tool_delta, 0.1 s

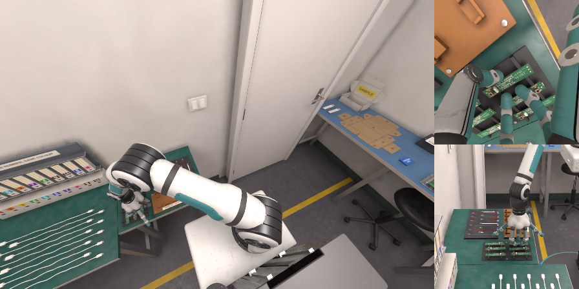R -435 903 269, 0 100 0, -92 0 -39, 28, tips 0 -22 146, 111 -36 131, 13 18 147, -13 18 147, -111 -36 131. Base. Camera 1731, 0 77 63, 100 0 0

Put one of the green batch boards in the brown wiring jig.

R500500507500500500500t500500500i501500498m500500500r500500500l499500498 B500500500
